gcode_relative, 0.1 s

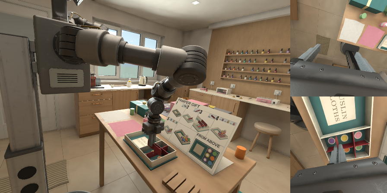R 398 -322 74, 0 0 -100, 100 -4 0, 2. L 428 428 468, 0 0 -100, 0 -100 0, 110. Base. Camera -28 -772 466, 60 76 -22, 79 -60 8

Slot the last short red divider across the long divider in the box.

T1 G91 G1 X-0.1 Y-0.3 Z-2.0 A0.0 B0.0 C0.0 S0.0
